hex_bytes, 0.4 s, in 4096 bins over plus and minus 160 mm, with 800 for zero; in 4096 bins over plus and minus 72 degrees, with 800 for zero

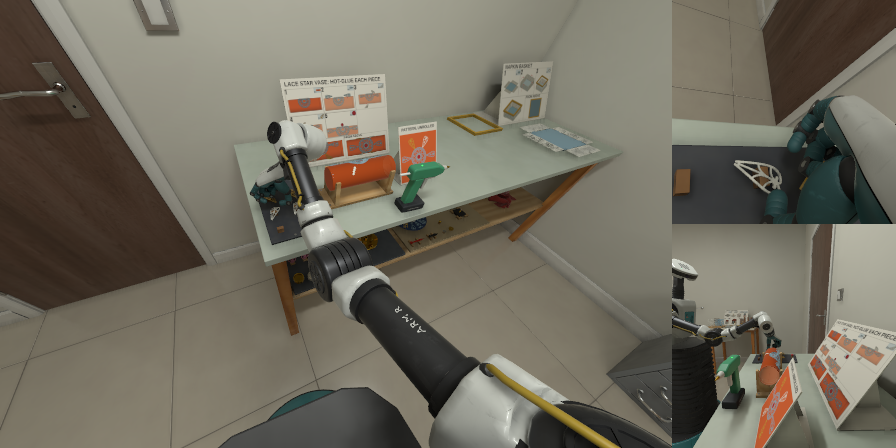R -155 461 490, 1 100 -7, -99 1 12, 22, tips 17 21 107, 17 73 107, 6 44 75, -10 40 67, -21 39 60. Base. Camera 506, 5 74 68, 100 -6 0

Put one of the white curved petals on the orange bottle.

8007FD830800800800C4F800800800800800800800800800800800800800800800800800800
